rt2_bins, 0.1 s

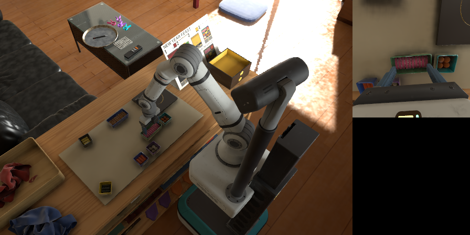R 479 150 70, 0 0 -100, 10 -99 0, 82. Base. Camera -212 643 1308, 42 -41 -81, -70 -71 0

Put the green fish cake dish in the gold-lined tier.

0 127 127 126 128 128 128 64 128 128 128
